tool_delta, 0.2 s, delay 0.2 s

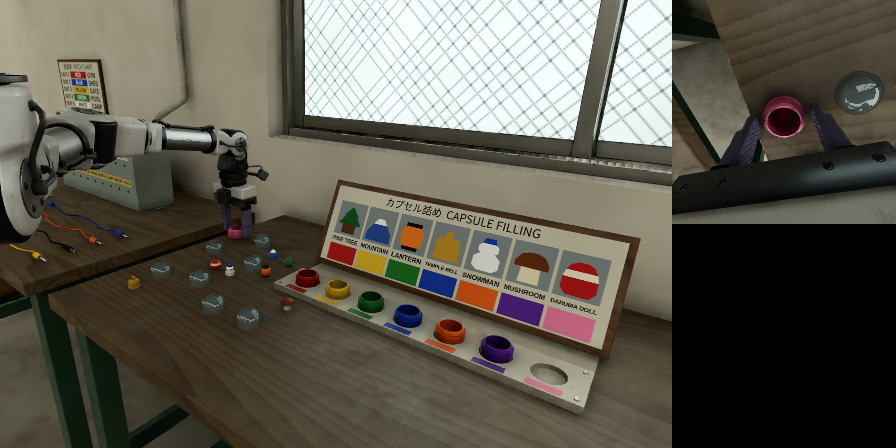R -251 391 1072, 1 100 1, 80 0 -60, 62. Base. Camera 416, 1 33 94, 100 -2 0

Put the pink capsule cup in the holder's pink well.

R500500500500500500479 B500500500
